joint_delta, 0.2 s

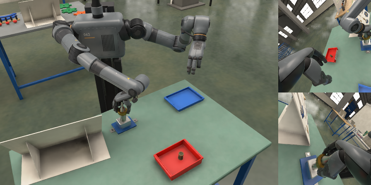R joints 95 -5 -99 41 -75 108 -8, 458 112 121, 0 -1 -100, -36 -93 1, 45, tips 17 15 124, 26 76 125, 6 76 125, -13 42 57. L joints -6 62 45 121 85 -98 -6, 423 478 344, 1 1 -100, -94 34 0, 44, tips 17 -16 124, 26 -77 125, 6 -77 124, -13 -40 67. Torso joints 698. Base. Camera 1374 170 960, -78 3 -62, 6 100 -3

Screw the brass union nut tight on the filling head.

R452501536422571512692485t503532492i499484497m500482495r500500500 L500500500499500500499499t500500500i500501500m500500500r500500500 B500500500
